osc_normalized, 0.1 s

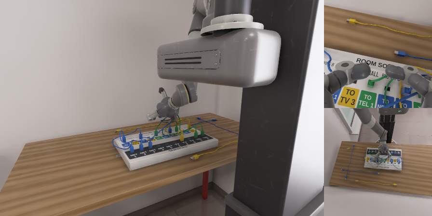R 537 -47 135, 83 4 -56, 8 -100 5, 22, tips 0 -24 158, 30 124 157, 0 22 160, -30 98 176. Base. Camera -260 406 404, 83 -51 -23, -52 -85 -1

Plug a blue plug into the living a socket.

[0.005, 0.021, -0.005, -0.005, 0.097, -0.002, 0.72, 0.000, 0.000, 0.000, 0.000, 0.000, 0.000, 0.000, 0.000, 0.000, 0.000, 0.000, 0.000, 0.000, 0.000, 0.000]
